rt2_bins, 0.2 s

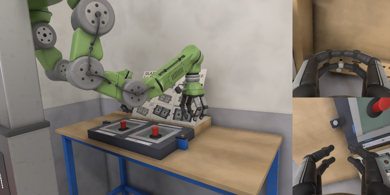R 456 -335 121, 0 0 -100, 31 95 0, 34, tips 18 -25 147, 18 25 146, -18 25 147, -18 -25 146. L 631 231 35, 1 0 -100, -18 98 0, 0, tips 19 10 128, 18 -5 127, -18 -13 130, -18 13 130. Base. Camera -316 -739 351, 75 64 -16, 64 -76 -7

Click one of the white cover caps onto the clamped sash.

0 128 128 128 128 128 128 187 128 128 128 128 128 128 128 128 128 128 128 128 109 126 142 129 129 126 255 128 128 128 128 128 128 128 128 128 128 128 128 128 128 128
